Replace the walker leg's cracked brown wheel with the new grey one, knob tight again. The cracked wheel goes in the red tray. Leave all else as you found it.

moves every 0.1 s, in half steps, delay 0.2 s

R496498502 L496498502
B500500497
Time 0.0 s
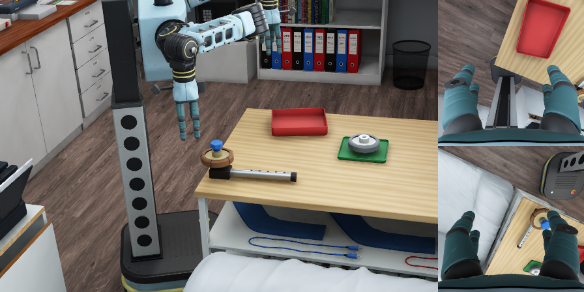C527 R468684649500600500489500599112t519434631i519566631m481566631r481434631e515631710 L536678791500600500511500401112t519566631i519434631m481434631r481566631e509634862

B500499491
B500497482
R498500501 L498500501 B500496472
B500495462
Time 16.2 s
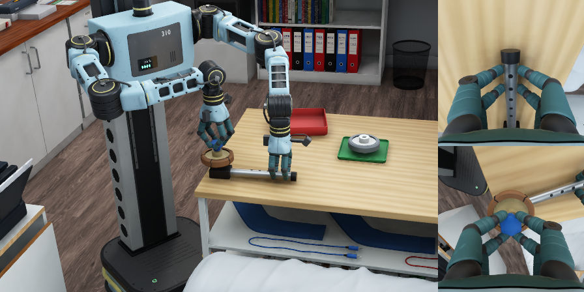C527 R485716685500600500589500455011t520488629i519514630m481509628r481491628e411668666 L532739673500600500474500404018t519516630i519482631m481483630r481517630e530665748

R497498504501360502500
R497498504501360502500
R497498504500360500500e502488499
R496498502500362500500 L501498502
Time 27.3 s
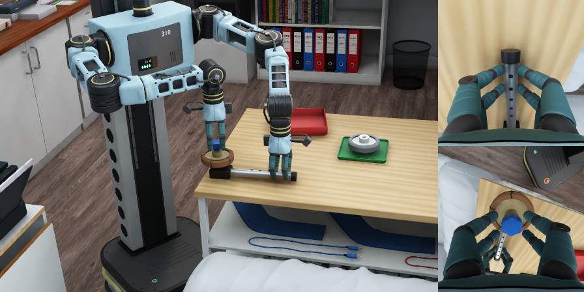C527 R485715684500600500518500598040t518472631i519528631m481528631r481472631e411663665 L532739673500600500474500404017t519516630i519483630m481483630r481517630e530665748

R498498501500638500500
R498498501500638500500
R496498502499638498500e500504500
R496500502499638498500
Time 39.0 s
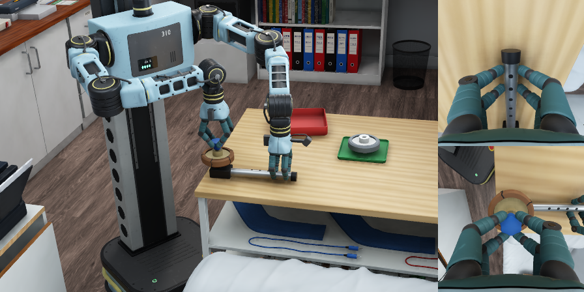C527 R486715685500600500600500497011t519487629i519514630m481510629r481490629e412665666 L532739673500600500473500404017t519517630i519483630m481483630r481517630e530665748

R497498504501362502500e502488499
R497498504500362500500
R496498502500362500500
R496498502500362500500
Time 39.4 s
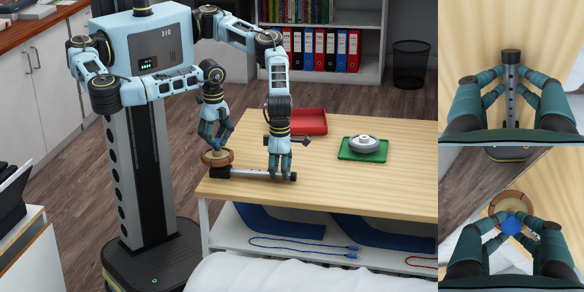C527 R486715685500600500570500572011t519487629i519514630m481510629r481490629e412663665 L532739673500600500473500404017t518517630i519483630m481483630r481517630e530665748

R496498502498362501500
R497498504498362501500e503492501
R497498504498360501500
R497498504500360500500
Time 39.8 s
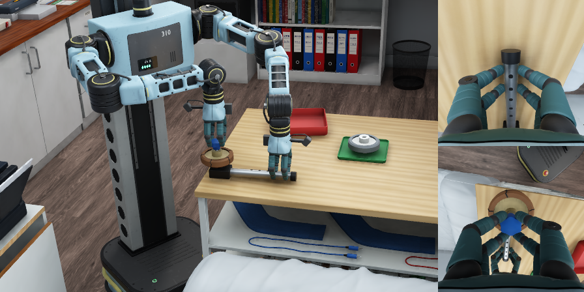C527 R486715685500600500494500600011t519487629i519514630m481510629r481490629e412662665 L532739673500600500474500404017t519516630i519483630m481483630r481517630e530665748

R496498502500360500500
R496498502500362500500i500471484m500475485r500525485e502488499
R496498502500362500500
R497498504500362500500
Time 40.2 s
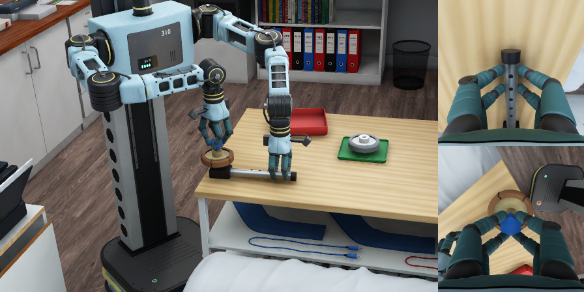C527 R486715685500600500422500563011t520487629i519514630m481510629r481490629e412661665 L532739673500600500474500404017t519516630i519483630m481483630r481517630e530665748

R498498501500368500500
R498498501500408500500
R498498501500452500500
hold
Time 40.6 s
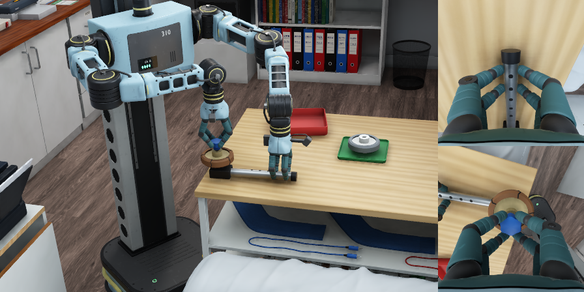C527 R486715685500600500400500498011t520487629i519514630m481510629r481490629e412660665 L532739673500600500474500404017t519517630i519483630m481483630r481517630e530665748

Rt499512495i500479490m500483491r500517491
Ri500480491m500484492r500516492
Rt499509497i500484493m500487494r500513494
Rt500503499i500494498m500495498r500505498
R498496501500508500500t500499500i500501500m500501500r500499500
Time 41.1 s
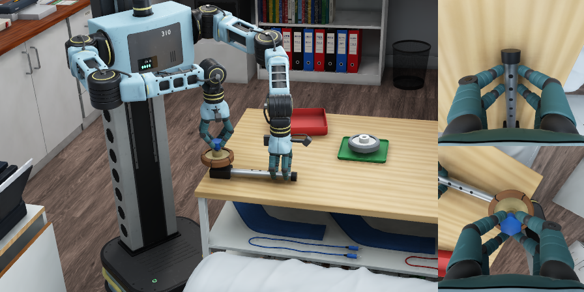C527 R486715686500600500401500486012t520486630i519515630m481510629r481490629e412660665 L533739673500600500474500404017t519517630i519483630m481483630r481517630e530665748

R498496501500544500500t500497500i500503500m500503500r500497500
R498496501500586500500t500496500i500504500m500504500r500496500e500498500
R496498502499616498500t499488501i500512500m500515501r500485501
R496498502498628501500t499486501i500513500m500518501r500482501
R498500501500630500500t499491501i500509500m500512501r500482501
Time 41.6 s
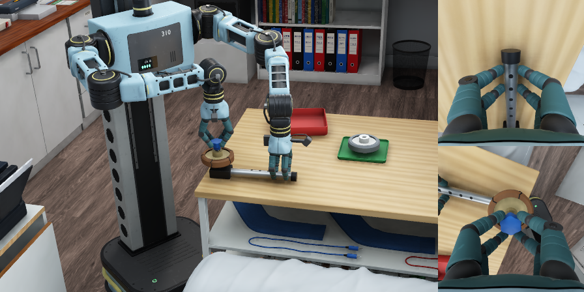C527 R486715685500600500400500507019t520483630i519518631m481513630r481487629e412660665 L532739673500600500474500404017t519517630i519483630m481483630r481517630e530665748

R499498503500630500500t499498500i500503500r500493500
R499500503500630500500r500499500e503502501
R497500504500630500500r500503500
R498498501500632500500
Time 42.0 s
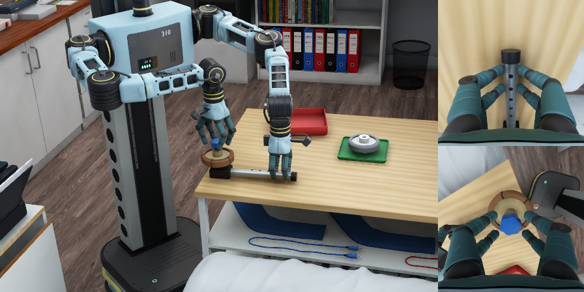C527 R486715685500600500441500581041t519472631i519528631m481528631r481470631e412661665 L532739673500600500474500404017t519517630i519483630m481483630r481517630e530665748

R498498501500632500500
R498498501500630500500
R498500501500630500500
R498498501500630500500e501506502
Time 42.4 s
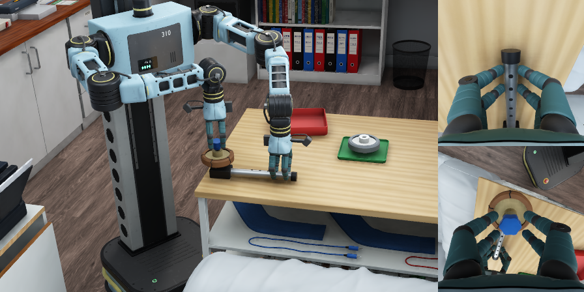C527 R486715686500600500516500599039t518472631i519528631m481528631r481472631e412662665 L532739673500600500474500404017t519517630i519483630m481483630r481517630e530665748

R498500501500630500500
R496500502500630500500
R496500502500630500500e503502501
R498498501500630500500
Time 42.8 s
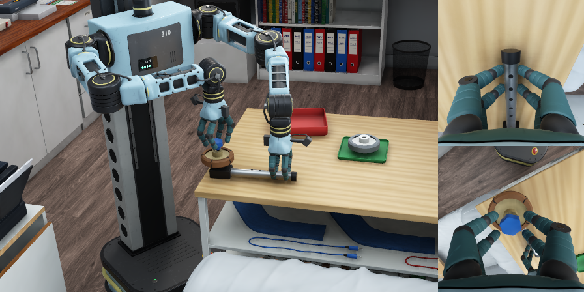C527 R486715685500600500575500567039t518472631i519528631m481528631r481473631e412663665 L532739673500600500474500404017t519517630i519483630m481483630r481517630e530665748

R498498501500624500500
R499498503500588500500
hold
hold
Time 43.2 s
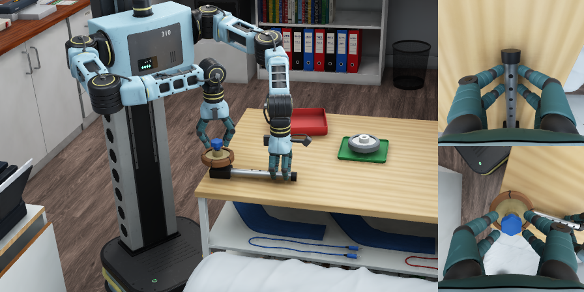C527 R486715685500600500600500495039t518472631i519528631m481528631r481473631e412664666 L532739673500600500474500404017t519517630i519483630m481483630r481517630e530665748

hold
hold
Rt500506500i500495500m500494500r500505500
R497500499499498498500t500512500i500489500m500488500r500511500
Rt500512500i500489500m500488500r500511500
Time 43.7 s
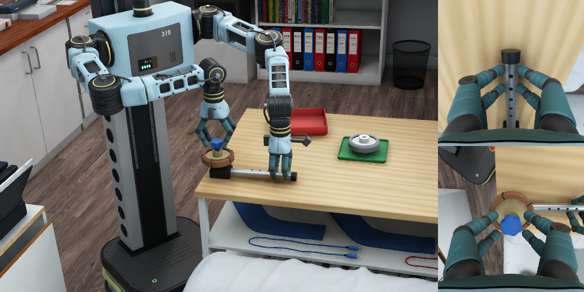C527 R486715686500600500597500476039t518473631i519528631m481528631r481473631e412664666 L532739673500600500474500404017t519517630i519483630m481483630r481517630e530665748

R498500501500496500500t500510500i500489500m500489500r500511500
R498500501t500505500i500496500m500495500r500504500
R498500501500490500500t501500500i500496500m500499500r500504500
R498500501500456500500t500504498i500495498m500493497r500505498
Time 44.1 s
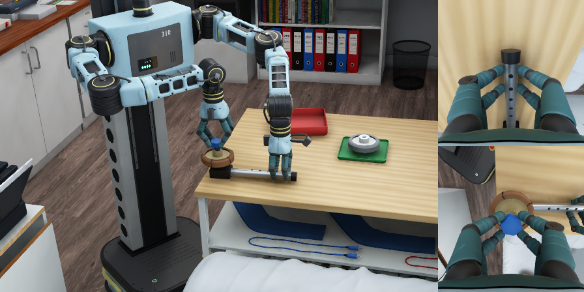C527 R486715685500600500597500477016t518485631i519517631m481516631r481484631e412664666 L532739673500600500474500404017t519517630i519483630m481483630r481517630e530665748

R498500501500416500500t500512495i500483493m500481492r500517493
R499500503500388500500t500519491i500473486m500472485r500527486
R497500504500378500500t500519491i500471484m500471484r500529484e502488499
R497498504500376500500
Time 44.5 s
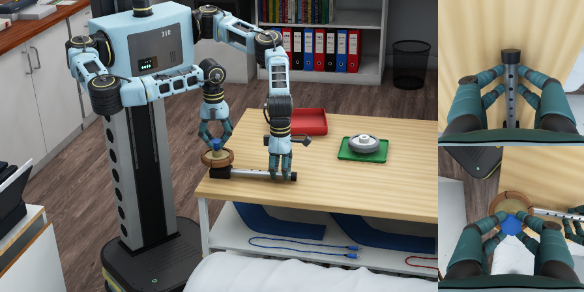C527 R486715685500600500600500508010t519488630i519514630m481513630r481487630e412664666 L532739673500600500474500404017t519516630i519483630m481483630r481517630e530665748

R497498504500374500500i500473485r500526485
R498498501500374500500t499516492i500474485m500474485
R498498501500374500500i500475486m500474486r500525486
R498498501500374500500
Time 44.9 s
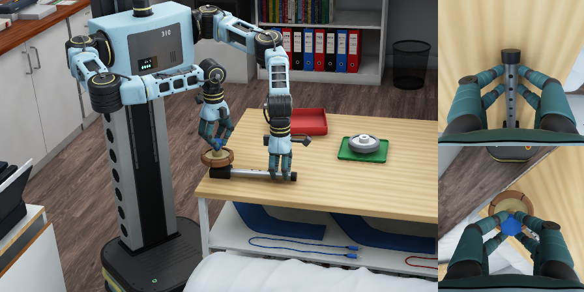C527 R486715685500600500575500567008t520489630i519513630m481512630r481488630e412663665 L532739673500600500474500404017t519517630i519483630m481483630r481517630e530665748

R497498504500374500500e500494500
R497498504500374500500
R497498504500374500500t499515493m500475487
R498498501500374500500
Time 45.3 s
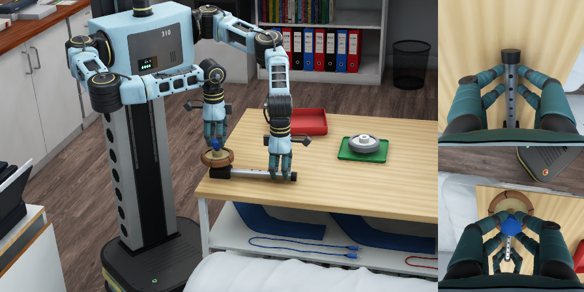C527 R486715685500600500509500600008t520489630i519513630m481512630r481488630e412662665 L532739673500600500474500404017t519516630i519483630m481483630r481517630e530665748

R498498501500374500500e502488499
R498498501500374500500
R497498504500374500500i501476487m501476487r501524487
R497498504500374500500i501476487m501476487r501524487
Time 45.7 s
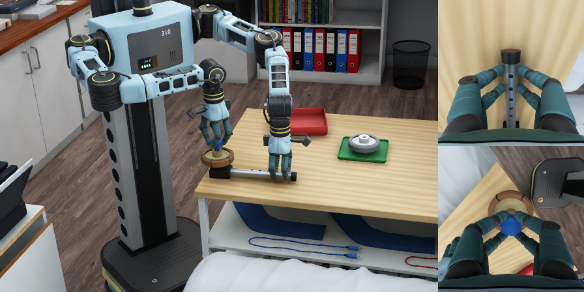C527 R486715685500600500431500572008t520489630i519513630m481512630r481488630e412660665 L532739673500600500474500404017t519516630i519483630m481483630r481517630e530665748

R497498504500380500500i501476487m501476487r501524487
R496494502500416500500i501476487m501476487r501524487
R498490501500456500500
R498482501
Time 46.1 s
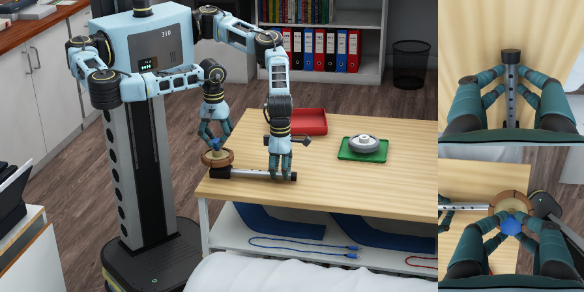C527 R486715685500600500401500515008t520489630i519513630m481512630r481488630e412660665 L532739673500600500474500404017t519517630i519483630m481483630r481517630e530665748

R499478503t498509496i501483492m501483492r501517492
R499480503i501484492m501484492r501516492
Ri501484492m501483492r501516492
Rt499511496i501483492m501482492r501518492
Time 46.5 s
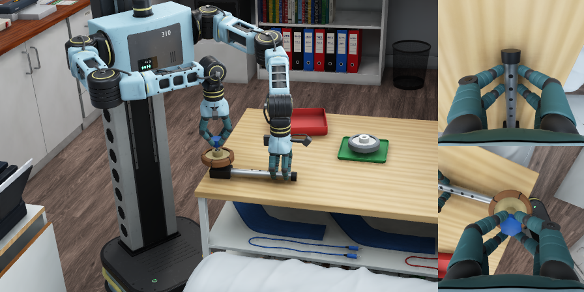C527 R486713685500600500400500496008t519489630i519513630m481512630r481488630e412659665 L533739673500600500474500404017t519517630i519483630m481483630r481517630e530665748

Ri501482491m501481491r501519491
Rt499512495i501481491m501480491r501519491
R496498500i501482491m501481491r501519491 Lt500486495i500523489m500521491r500479491
R495492496499506498500t499511495i501482491m501481491r501518491 Lt500495498i500508497m500507497r500493497
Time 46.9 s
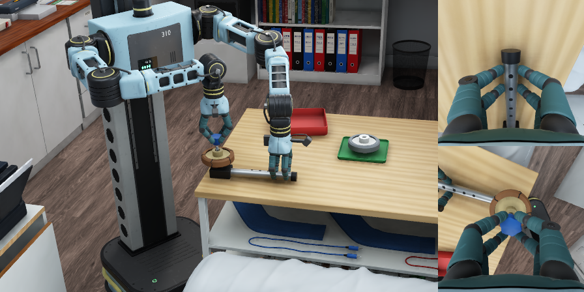C527 R486711685500600500400500496009t519488630i519513630m481513630r481487630e412659665 L532739673500600500474500404017t519517630i519483630m481483630r481517630e530665748

R495486487499512498500i501482491m502481491r501518491 Lt500501500i500499500m500499500r500501500
R493486465500524500500i502482491m502482491r502518491 Lt500503500i500497500m500497500r500503500
R489490440500534500500i502482491m502481491r502518491e480492492 Lt500505500i500495500m500495500r500505500
R486496421500540500500i502482491m502481491r502518491e475492490 Lt500518500i500483500m500483500r500517500
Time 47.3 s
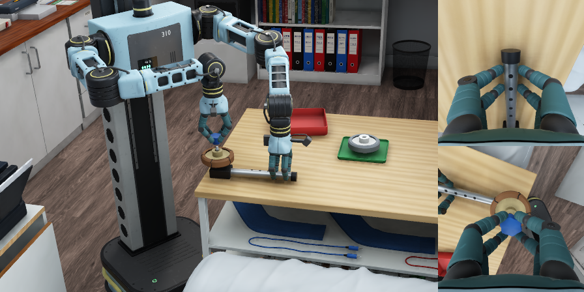C527 R485710684500600500400500500009t519488630i519513630m481513630r481487630e411658665 L532739673500600500474500404021t519518631i519481631m481481631r481519631e530665748

R484498412500544500500i502482491m502481491r502518491 Lt500528500i500472500m500472500r500528500
R483500410500544500500i502482491m502481491r502518491 Lt500535500i500464500m500464500r500536500
R483498410498546501500i502482491m502481491r502518491 L499496503t500532500i500468500m500466500r500534500
R484498407498546501500i502482491m502481491r502518491 L499482503i500477500
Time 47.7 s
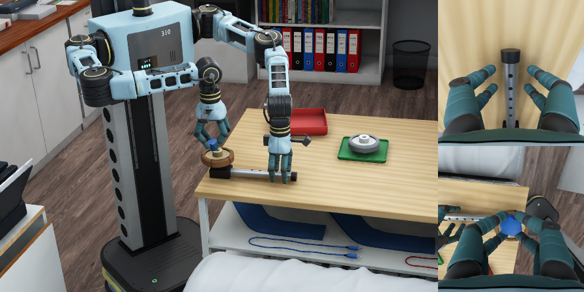C527 R483710668500600501404500528009t519488630i519513630m481513630r481487630e406657663 L532739673500600500474500404072t519545631i519457632m481457632r481542632e530665748

R485498409497546499500t499512495i502481491m502480490r502520490 L499462503
R485498409497546499500i502481491m502480490r502520490 L499432503500508500500
R483498410497544499500t499514494i502478489m502477488r502523488 L496408502500518500500t500501500
R484498412500544500500t499516493i502475487m502474486r502525486 L487390505500528500500
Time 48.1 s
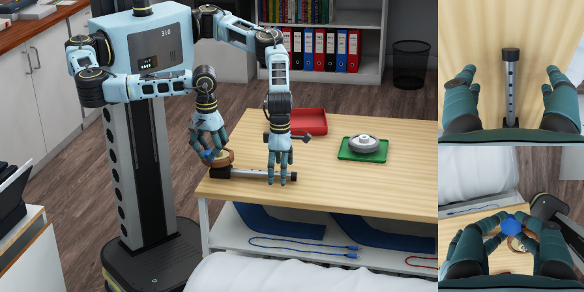C527 R480709652500600500415500553009t519488630i519513630m481513630r481487630e404657662 L532734673500600500473500404112t519566631i519434632m481435631r481565631e531662748

R486498420500540500500t499516492i502474486m502473485r502526485 L472390510500534500500
R488498437498532501500i502475486m502474485r502526485 L442414519500538500500
R490498455497522499500i502475487m502474486r502525486 L413444527502538499500
R495498478497512499500t499515493i502475486m502475486r502525486 L389472533503536501500
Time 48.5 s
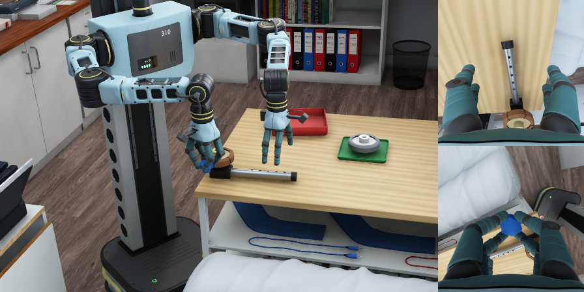C527 R478709639500600501429499570008t519489630i519513630m481512630r481488630e405657663 L530717673500600499458500409112t519566631i519434632m481434631r481566631e533656750

Rt499510496i502483491m502482491r502518491 L379488536501534502500e497484499
Ri502483492m502482492r502517491e508496503 L376496535501532502500e492488493
Ri502483492m502482492r502518491 L377500536501532502500
Ri502483492m502482492r502518492 L382500534501532502500
